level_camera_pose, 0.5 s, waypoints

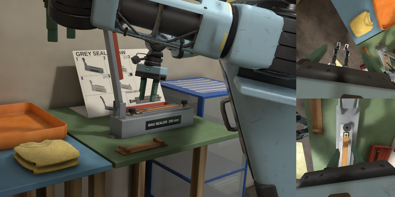R 10 312 1336, -11 98 -14, -81 -1 59, 38. L -201 62 884, 0 100 0, 14 0 99, 110. Base. Camera 441, 1 23 97, 100 -4 0
R502578584489598486419499559038 L450515471500600500514500599110 B500500500

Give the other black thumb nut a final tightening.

R541579613498600500402498519038
